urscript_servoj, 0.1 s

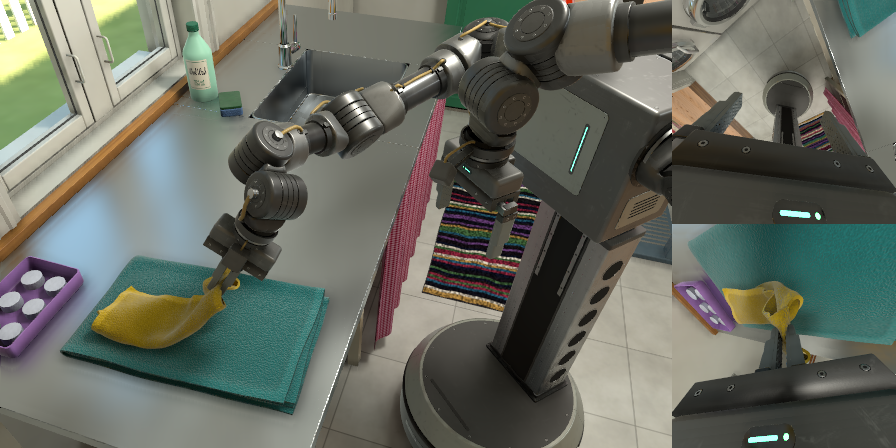R joints 78 -8 -33 37 -70 -77 46, 762 -57 137, 51 -13 -85, -62 63 -47, 8. L joints 151 16 -128 117 -47 44 -171, 423 141 299, 0 0 -100, 0 -100 0, 110. Torso joints 752. Camera 862 563 821, -34 -66 -67, -89 46 1
servoj([1.3673, -0.1381, -0.5817, 0.6444, -1.2141, -1.3442, 0.8055]) # right
rq_move(238) # right
servoj([2.6389, 0.2728, -2.2290, 2.0485, -0.8272, 0.7754, -2.9852]) # left
rq_move(0) # left
set_torso([0.752])

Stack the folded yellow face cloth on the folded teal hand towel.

servoj([1.3532, -0.1587, -0.4826, 0.5837, -1.2715, -1.3149, 0.8207]) # right
rq_move(243) # right
